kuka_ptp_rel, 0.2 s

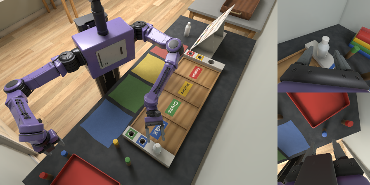R joints 93 86 101 97 -41 -131 52, 441 -503 1003, 0 0 -100, 10 -99 0, 56. L joints 98 15 62 87 7 43 88, 665 -63 923, 80 -42 -42, -46 -89 0, 68. Torso joints 709. Base. Camera 864 -283 1800, -47 30 -83, 56 83 -3

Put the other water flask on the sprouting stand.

L: PTP_REL {A1 0.73, A2 0.83, A3 -0.03, A4 1.59, A5 0.07, A6 0.66, A7 -0.19}
